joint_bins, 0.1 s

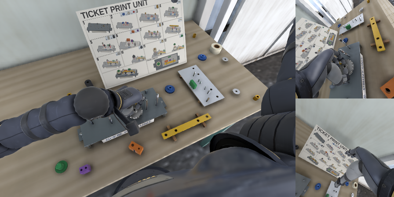R joints 109 56 -69 109 -98 99 -129, 511 -250 1210, 0 0 -100, 100 0 0, 96, tips 15 -12 123, 21 106 124, 4 106 125, -13 107 122, -28 104 102. L joints 60 19 -79 125 42 -76 36, 366 -88 905, 5 -1 -100, -45 89 -4, 7, tips 17 -30 106, 19 -59 108, 6 -45 63, -10 -43 56, -22 -41 51. Torso joints 671. Base. Head -25 57. Camera 125 -29 1369, 49 -23 -84, -42 -91 0

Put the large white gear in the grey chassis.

128 128 128 128 128 128 128 255 128 128 128 128 128 128 128 128 128 128 128 128 128 128 128 127 128 127 127 126 129 128 0 128 128 128 128 128 128 128 128 128 128 128 128 128 128 128 128 128 128 128 128 128
